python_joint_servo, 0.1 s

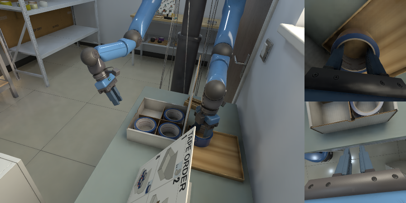R joints 13 42 56 30 -103 83, 656 -233 103, 0 50 -87, 100 0 0, 22. L joints -5 43 48 0 -91 -45, 670 165 40, 0 0 -100, 76 65 0, 51. Torso joints 721. Base. Camera 1283 68 607, -79 -17 -59, -26 96 7
right.servo_j([0.221, 0.731, 0.980, 0.524, -1.800, 1.447])
right.gripper.move(0.022)
left.servo_j([-0.087, 0.746, 0.846, -0.001, -1.590, -0.777])
left.gripper.move(0.051)
torso.move(0.721)
base.move(0.000, 0.000, 0.000)

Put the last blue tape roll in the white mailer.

right.servo_j([0.221, 0.730, 0.983, 0.524, -1.802, 1.448])
left.servo_j([-0.087, 0.740, 0.922, 0.000, -1.660, -0.777])
left.gripper.move(0.055)
